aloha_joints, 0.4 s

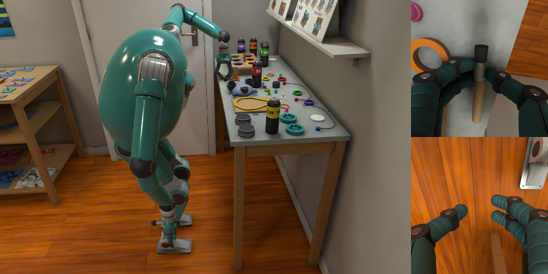R joints 8 35 -61 64 4 -27 -25, 41 -310 314, -1 -1 -100, -1 100 -1, 30, tips 0 -24 145, 12 23 147, -12 23 147. L joints 119 114 -118 123 -88 65 -143, 355 441 836, 0 0 -100, -99 -13 0, 10, tips 0 14 145, 12 -13 146, -12 -13 146. Torso joints 414. Base. Camera 223 -1258 1435, 0 86 -51, 100 -3 -4
[2.078, 1.983, -2.058, 2.139, -1.531, 1.126, -2.499, 0.08, 0.000, 0.014, 0.145, 0.012, -0.013, 0.146, -0.012, -0.013, 0.146, 0.132, 0.610, -1.069, 1.114, 0.075, -0.480, -0.442, 0.23, 0.000, -0.024, 0.145, 0.012, 0.023, 0.147, -0.012, 0.023, 0.147, 0.414, 0.000, 0.000, 0.000]

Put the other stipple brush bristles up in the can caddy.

[2.096, 2.005, -2.029, 2.146, -1.512, 1.173, -2.508, 0.00, 0.000, -0.014, 0.129, 0.012, 0.010, 0.135, -0.012, 0.009, 0.135, 0.132, 0.611, -1.068, 1.114, 0.075, -0.480, -0.442, 0.23, 0.000, -0.024, 0.146, 0.012, 0.023, 0.147, -0.012, 0.023, 0.147, 0.414, 0.000, 0.000, 0.000]
